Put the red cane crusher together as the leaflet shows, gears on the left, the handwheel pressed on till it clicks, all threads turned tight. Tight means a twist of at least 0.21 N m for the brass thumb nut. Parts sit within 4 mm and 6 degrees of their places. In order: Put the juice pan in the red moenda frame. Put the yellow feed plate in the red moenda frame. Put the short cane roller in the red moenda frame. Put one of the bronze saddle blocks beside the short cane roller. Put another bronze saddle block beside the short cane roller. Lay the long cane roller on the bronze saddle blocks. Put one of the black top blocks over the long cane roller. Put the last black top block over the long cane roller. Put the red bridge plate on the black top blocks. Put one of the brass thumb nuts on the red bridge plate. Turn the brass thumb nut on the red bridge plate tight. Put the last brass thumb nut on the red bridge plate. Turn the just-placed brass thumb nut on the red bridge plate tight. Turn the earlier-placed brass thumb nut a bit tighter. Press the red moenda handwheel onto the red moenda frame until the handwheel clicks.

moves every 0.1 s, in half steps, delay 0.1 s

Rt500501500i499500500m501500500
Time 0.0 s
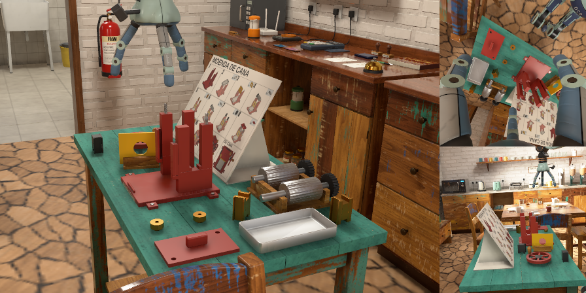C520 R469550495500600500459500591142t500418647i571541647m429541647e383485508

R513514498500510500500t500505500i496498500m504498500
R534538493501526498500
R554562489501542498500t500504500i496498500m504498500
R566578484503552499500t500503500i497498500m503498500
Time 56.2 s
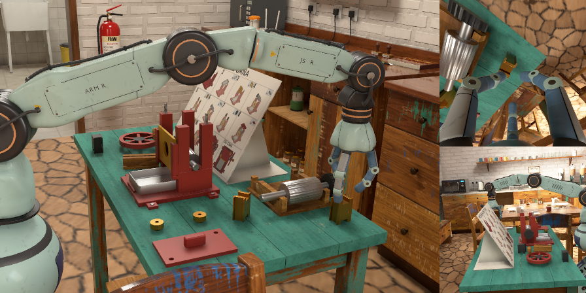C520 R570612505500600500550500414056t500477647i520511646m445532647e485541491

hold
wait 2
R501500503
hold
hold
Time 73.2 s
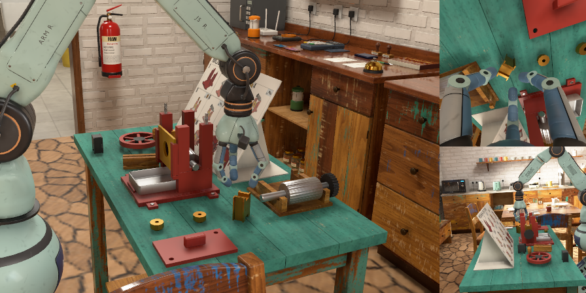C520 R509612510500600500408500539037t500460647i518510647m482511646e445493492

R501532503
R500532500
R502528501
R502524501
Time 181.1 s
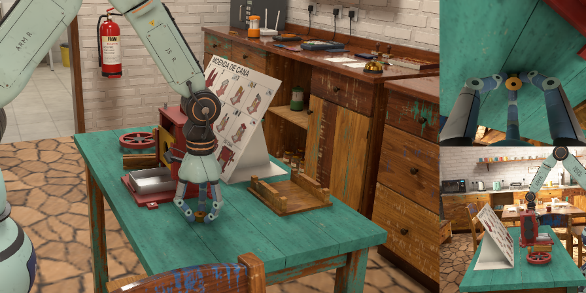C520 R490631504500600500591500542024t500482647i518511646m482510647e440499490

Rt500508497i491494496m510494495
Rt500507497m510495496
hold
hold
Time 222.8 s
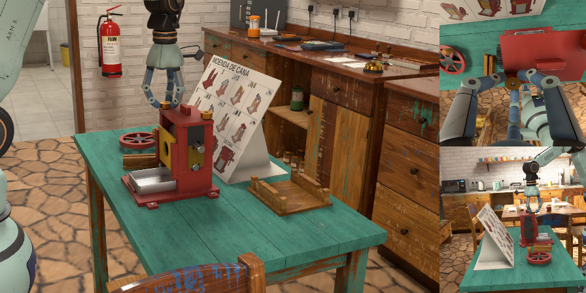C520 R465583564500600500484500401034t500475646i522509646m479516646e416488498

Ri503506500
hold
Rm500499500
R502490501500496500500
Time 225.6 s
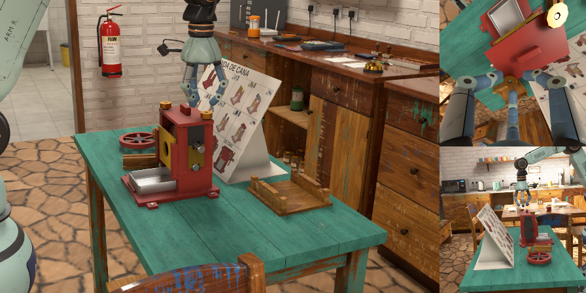C520 R489577544500600500549500587040t500472646i524514646m476514646e422490494

R509512492500458500500
R506510494500466500500
R503508497500476500500
R503510499500486500500
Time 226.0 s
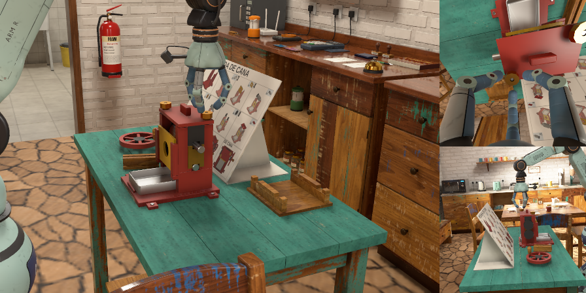C520 R491579543500600500523500597040t500472646i524514646m476514646e423490494

R500514500
R500514500500498500500
R500512500
R500510500
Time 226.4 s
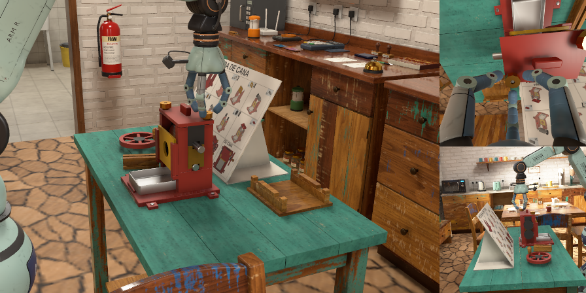C520 R491582543500600500516500599040t500472646i524514646m476514646e424491495

R500506500
hold
Ri501500501
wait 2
Rt500504500i497497500m504498500
Ri496497500
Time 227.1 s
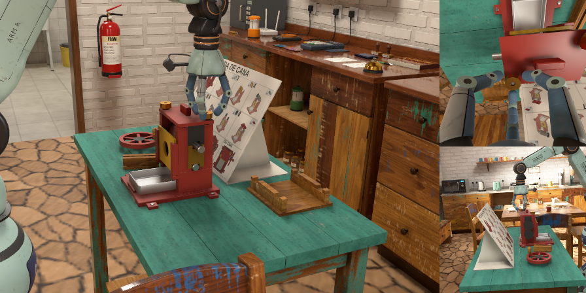C520 R491583543500600500516500599039t500472646i523514647m476514646e425491495

Rt500504500i496497500m504498500
Rt500504500i496497500m504497500
Rt500504500i496497500m499500500
Rt500504500i496498500m499500500
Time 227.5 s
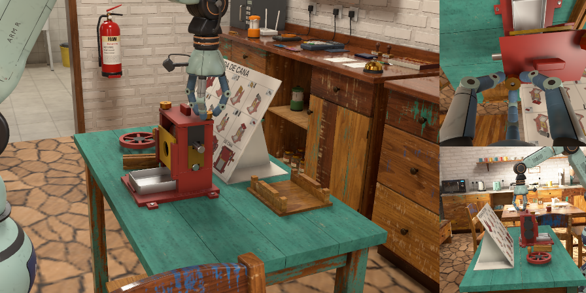C520 R491583543500600500516500599028t500478646i518510647m479512647e424491495

Rt500504501i499500500
Rt500499500i499499499m501499499
Rt500506497i491494495m510494496
Rt500512493i482489490m518490491
Rt500514493i481489489m518489491
Rt500513494i482490490m517490492
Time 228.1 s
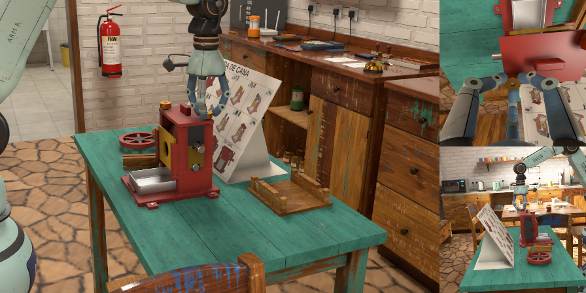C520 R491583543500600500516500599023t500481646i516509646m481511646e425491495

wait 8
R500500500500510500500
R500500500500520500500i483489490
R500500500500526500500
R497500501500532500500t500515493i480489488m518488490
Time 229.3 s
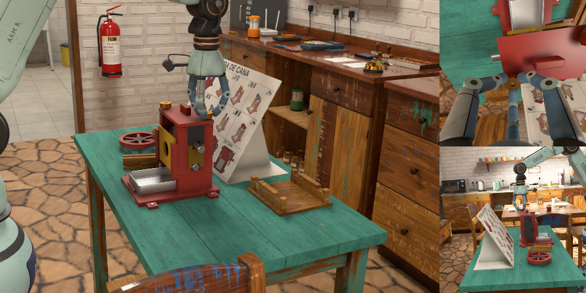C520 R491583543500600500526500597023t500481646i517508646m481512646e425491495

R497500501500536500500t500517491i477489486m519486488
R499500502500536500500t500519490i474489484m521484486
R499500502500536500500t500516492i478492488m518484489
R500500500500536500500i478494488m518483488
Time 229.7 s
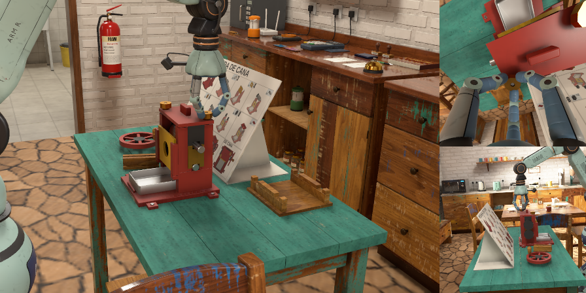C520 R491583543500600500550500586021t500482645i516504645m483514646e425491495

R500498500500536500500i478496488m517482488
R500498500500536500500t500518491i475496487m519479486
R502498501500534500500i475497487m518477486
R502498501500536500500i475498487m517476486
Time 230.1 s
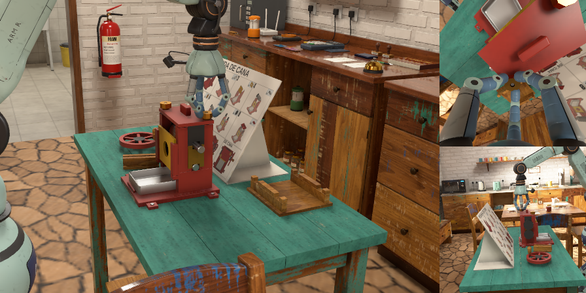C520 R491583544500600500571500570021t500483645i516502645m484515645e425491495

R502498501500536500500i474499487m517475486
R503500499500534500500
R501500498500526500500
R501498498500518500500i473501487m517475486
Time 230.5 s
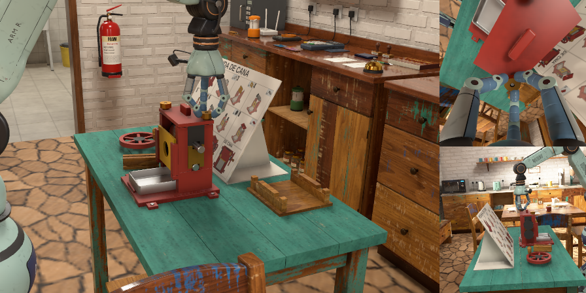C520 R491583544500600499587500550020t500483645i515503645m483514646e425491496

R501498498500514500500
R501500498500512500500t501517491i472501486m517474485
R501500498500512500500
R501498498500512500500t501517491i472502486
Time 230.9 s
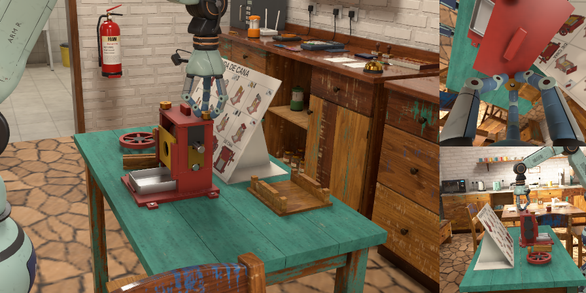C520 R491583544500600499591500541020t500483645i515504645m481512646e425491496

R501498498500512500500
R501500498502514501500
R501500496502514501500
R501498496500512500500
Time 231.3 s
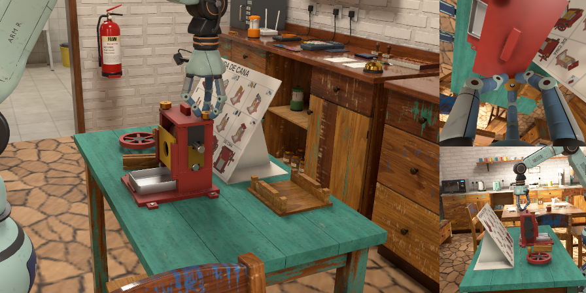C520 R491583544500600500595500532020t500483645i514505645m480510646e425491495

R501500498500512500500
R501500498500514500500t501516491i473502486m520478484
R501498496500514500500
R501500496500512500500
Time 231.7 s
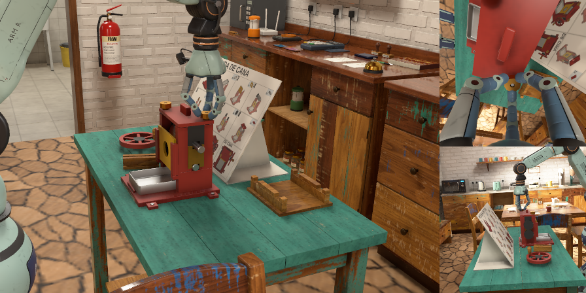C520 R491583544500600500597500525020t500483645i514505645m479510646e425491496

R501500496500512500500
R501498496500514500500
R501500496500514500500
R501500496500514500500t501516491i472503486
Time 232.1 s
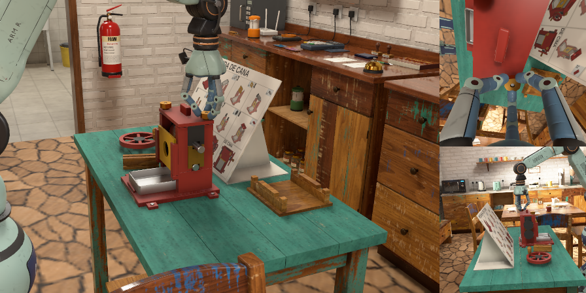C520 R491583544500600500599500515020t500483645i514506645m479510646e425491495

R501498496499514502500
R501500496499512502500
R501500496500512500500
R501498496500514500500
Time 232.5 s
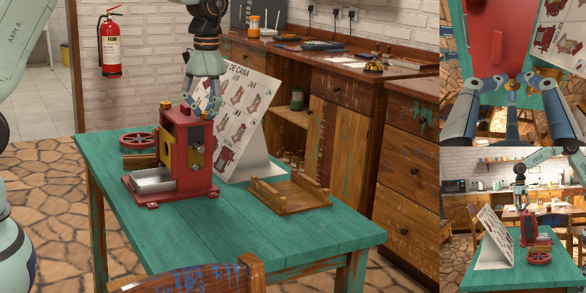C520 R491583544500600500600500507021t500483645i514507645m479510646e425491496

R501500496500514500500m521479484
R501500496500512500500
R501500498500496500500
hold
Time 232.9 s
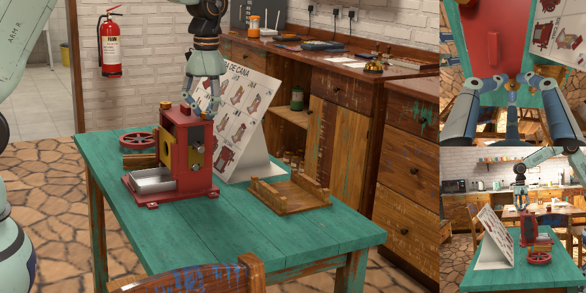C520 R491583544500600500600500499021t500483645i514507645m479510646e425491496

R501500498
Rt500515492i474500487m523480484
hold
Rt500508496i488497494m512490493
Rt500501500i499500500m500499500
Rt500498500i501501500m498501500
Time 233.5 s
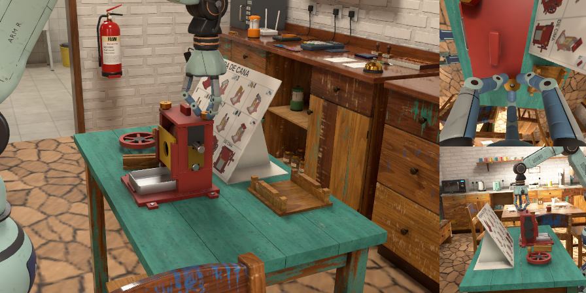C520 R491583544500600500600500503022t500482645i515507646m478510646e425491496

Rt500496500i502503500m496501500
Rt500489500i511508500m491505500
R500500500t500475500i524516499m482512500
Rt500468501i531519500m475517500
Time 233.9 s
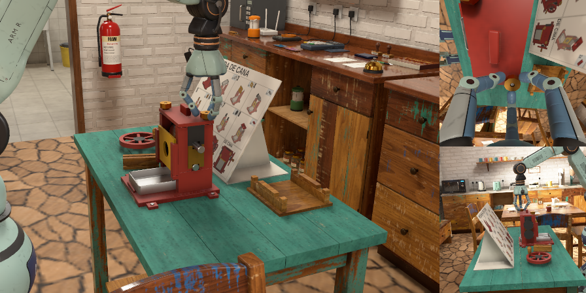C520 R491583544500600500600500502048t500469646i526515646m469516647e425491496

Rt500464501i533519500m470519500
Rt500466500i530517500m471518499
Rm482511499
hold
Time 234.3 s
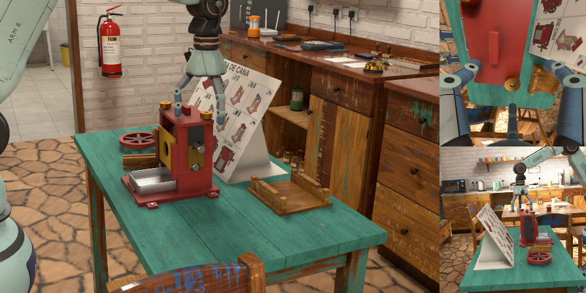C520 R491583544500600500600500502132t500426647i563537647m435537647e425491496

hold
hold
Ri501500500
hold
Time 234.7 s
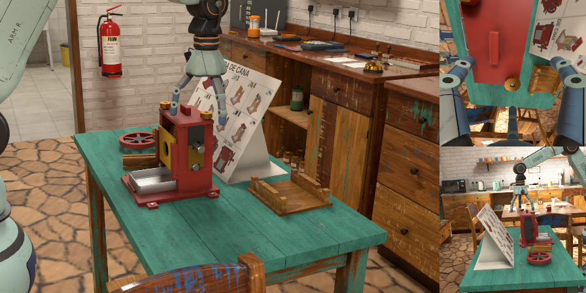C520 R491583544500600500600500502137t500423646i566539646m433538647e425491496

hold
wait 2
R499484502
R497458503
R484446522500502500500
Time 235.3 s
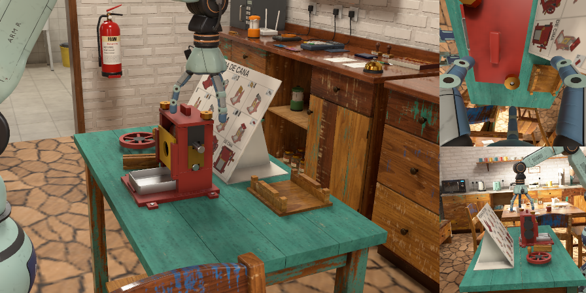C520 R491581544500600500600500502138t500423646i567539646m433538647e424491496

R463454553500506500500
R446472579500508500500
R438490591499510502500
R437502593499510502500
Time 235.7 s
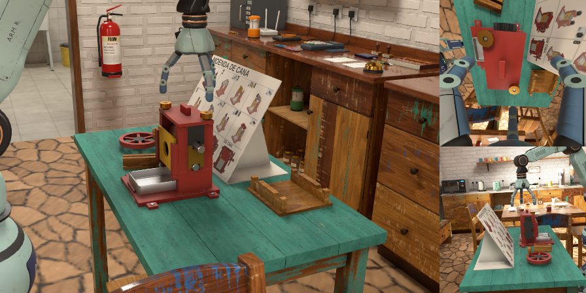C520 R482572557501600500600499498138t500423646i567539646m433538647e421490497

R436506595502510501500
R437508593502508501500
R437510593502508501500
R437520593502510501500
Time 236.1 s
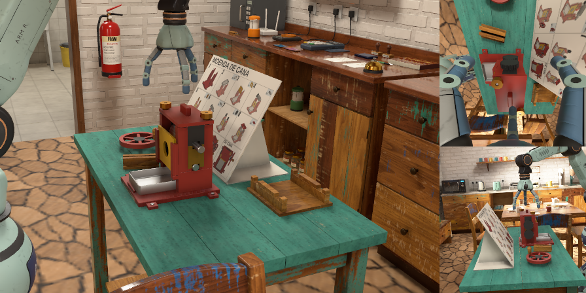C520 R466574581500600500599500489138t500423646i567539646m433538647e420494509

R440532590502510501500
R442546586502508501500
R446556579502508501500
R450566574501508503500
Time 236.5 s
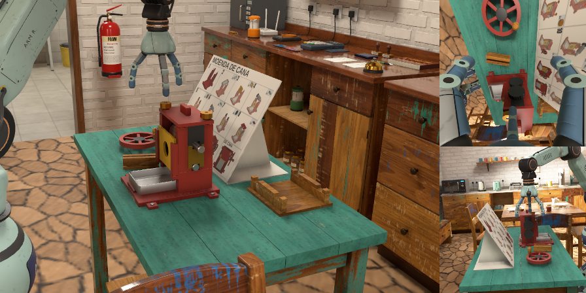C520 R453583599500600499598500482138t500423646i567539646m433538647e419501522

R450572572501508503500
R454574569502510501500
R455572563503508499500
R462568555502508501500
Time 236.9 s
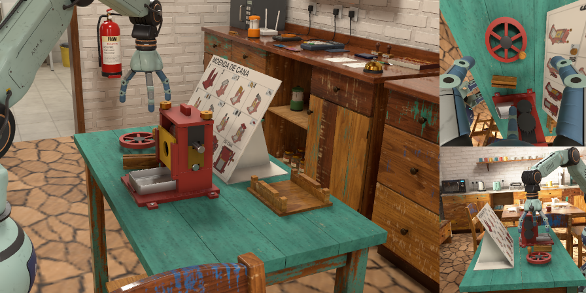C520 R443599615500600500597500476138t500423646i567539646m433538646e418512535

R470562545500506500500
R478552533500504500500
R487544521502504501500
R493528508
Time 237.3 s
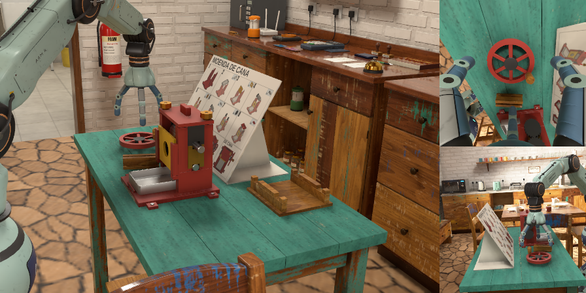C520 R438611622499600499596500472138t500423646i567539646m433538646e417521543

R497512501
hold
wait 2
Rt500499500i501500500m499501500
hold
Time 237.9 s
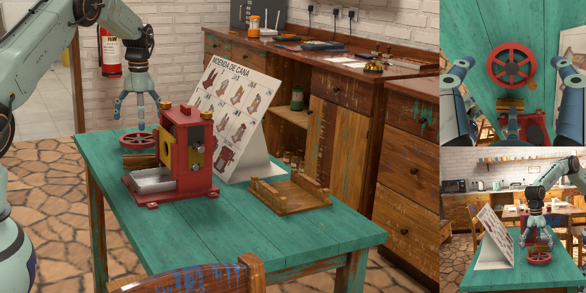C520 R437613623499600500596501472140t500422646i568539646m432539646e417521543

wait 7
R500514500
R498530499
R498538499501500498500
R498538499
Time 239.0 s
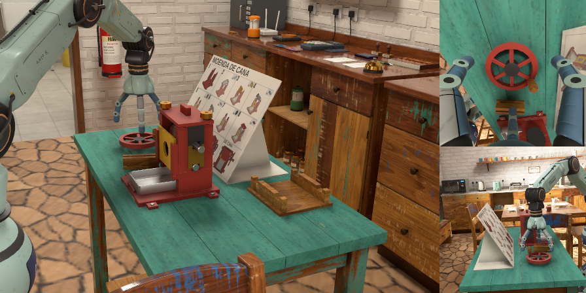C520 R437617623499600500596501472140t500422646i568539646m432539646e417523544

R498534499
R498530499
R498528499
R498524499
